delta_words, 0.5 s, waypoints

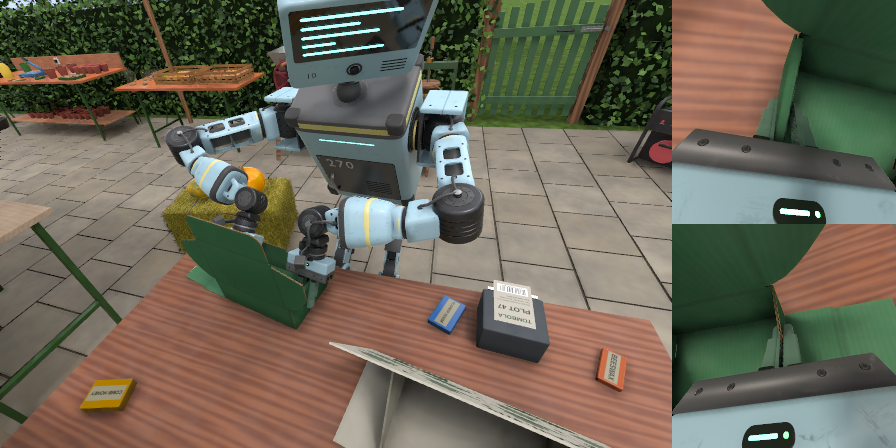R -338 609 585, -30 71 -64, -91 0 42, 2. L -130 624 493, -22 89 -40, -88 -1 48, 19. Base. Camera 657, -5 62 79, 100 9 0

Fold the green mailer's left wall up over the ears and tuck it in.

R right 1 down 5 tipaway 1 tipright 1 close 2 L left 4 down 12 away 2 tipnear 1 tipright 7 open 10 B500500500
